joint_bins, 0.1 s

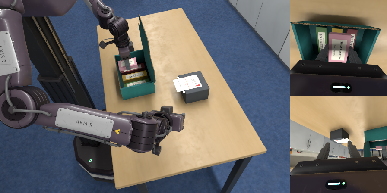R joints 13 43 -23 73 -64 5 -5, 476 -228 176, 22 70 -68, -98 17 -14, 51. L joints -27 22 -39 112 10 -78 55, 215 95 110, 0 1 -100, -35 94 1, 54. Torso joints 934. Base. Camera 526 -682 860, -19 60 -78, 98 17 -11

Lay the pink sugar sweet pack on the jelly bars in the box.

128 128 128 128 128 128 128 119 129 127 128 127 128 128 128 102 128 128 128 128
